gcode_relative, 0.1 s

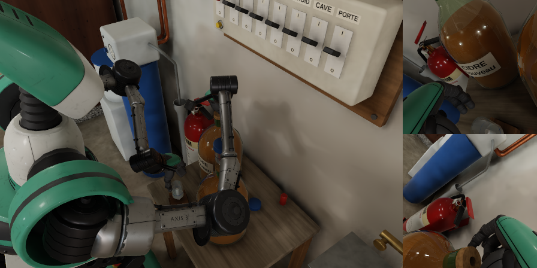R 566 73 307, 25 -3 -97, 18 98 2, 25, tips 8 19 124, 14 74 125, 6 45 63, -10 43 56, -22 41 51. L 361 39 145, 0 -1 -100, -83 -56 0, 59, tips 15 -10 125, 24 -83 125, 6 -84 125, -10 -40 66, -21 -39 60. Base. Camera 125 -577 935, 36 65 -67, 85 -53 -5

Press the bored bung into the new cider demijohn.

T1 G91 G1 X0.6 Y-0.4 Z2.0 A0.2 B3.2 C0.3 S34.5
T1 M100 (thumb) 2.5 -1.9 0.0
T1 M100 (index) 0.5 2.6 0.0
T1 M100 (middle) 0.0 -1.0 3.5
T1 M100 (ring) 0.1 -0.6 2.1
T1 M100 (little) -0.7 0.3 1.8
T2 G91 G1 X0.0 Y0.0 Z0.0 A0.0 B0.0 C0.0 S59.3
